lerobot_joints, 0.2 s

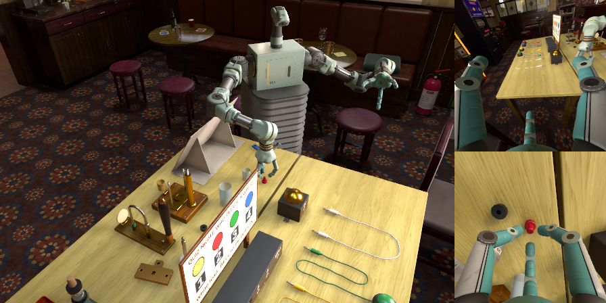R joints 84 37 -93 79 -124 99 -168, 577 -245 54, 0 0 -100, 100 0 0, 29, tips 0 -22 147, 20 12 147, -20 11 147. L joints 4 57 31 121 -99 70 -109, 468 359 321, 76 -62 -18, -55 -77 34, 142, tips 0 82 147, 71 -41 147, -71 -41 147. Torso joints 318. Base. Camera 1726 -685 1085, -79 18 -59, 25 97 -3
{"right_j1.pos": 84.4, "right_j2.pos": 36.6, "right_j3.pos": -93.4, "right_j4.pos": 78.7, "right_j5.pos": -123.6, "right_j6.pos": 98.8, "right_j7.pos": -167.7, "right_grip.pos": 21, "right_thumb_x.pos": 0.0, "right_thumb_y.pos": -22.3, "right_thumb_z.pos": 146.8, "right_index_x.pos": 19.8, "right_index_y.pos": 11.5, "right_index_z.pos": 146.8, "right_middle_x.pos": -19.9, "right_middle_y.pos": 11.5, "right_middle_z.pos": 146.8, "left_j1.pos": 4.5, "left_j2.pos": 56.5, "left_j3.pos": 30.9, "left_j4.pos": 120.8, "left_j5.pos": -99.3, "left_j6.pos": 69.8, "left_j7.pos": -109.0, "left_grip.pos": 100, "left_thumb_x.pos": 0.0, "left_thumb_y.pos": 82.0, "left_thumb_z.pos": 146.6, "left_index_x.pos": 71.1, "left_index_y.pos": -41.0, "left_index_z.pos": 146.5, "left_middle_x.pos": -71.1, "left_middle_y.pos": -41.1, "left_middle_z.pos": 146.5, "t1.pos": 318.1, "forward.pos": 0.0, "left.pos": 0.0, "turn_left.pos": 0.0}

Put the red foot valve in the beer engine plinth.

{"right_j1.pos": 82.3, "right_j2.pos": 36.1, "right_j3.pos": -93.4, "right_j4.pos": 77.6, "right_j5.pos": -124.0, "right_j6.pos": 96.8, "right_j7.pos": -167.2, "right_grip.pos": 14, "right_thumb_x.pos": 0.0, "right_thumb_y.pos": -17.3, "right_thumb_z.pos": 146.8, "right_index_x.pos": 14.8, "right_index_y.pos": 8.5, "right_index_z.pos": 146.8, "right_middle_x.pos": -14.9, "right_middle_y.pos": 8.5, "right_middle_z.pos": 146.8, "left_j1.pos": 4.5, "left_j2.pos": 56.5, "left_j3.pos": 30.9, "left_j4.pos": 120.8, "left_j5.pos": -99.3, "left_j6.pos": 69.8, "left_j7.pos": -109.0, "left_grip.pos": 100, "left_thumb_x.pos": 0.0, "left_thumb_y.pos": 82.0, "left_thumb_z.pos": 146.6, "left_index_x.pos": 71.1, "left_index_y.pos": -41.0, "left_index_z.pos": 146.5, "left_middle_x.pos": -71.1, "left_middle_y.pos": -41.1, "left_middle_z.pos": 146.5, "t1.pos": 318.0, "forward.pos": 0.0, "left.pos": -0.1, "turn_left.pos": 0.0}
